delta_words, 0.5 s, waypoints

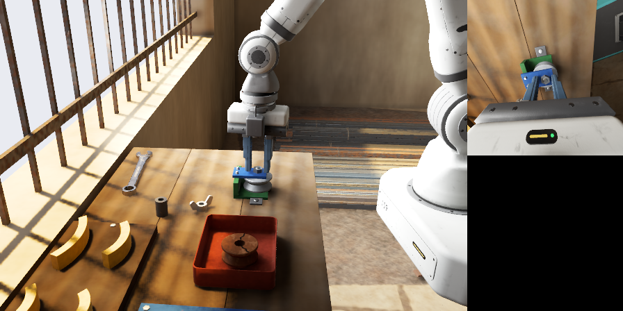R 44 400 849, 0 100 0, 98 0 -21, 26. Camera 456, 0 41 91, 100 1 0

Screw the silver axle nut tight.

R away 1 ccw 68
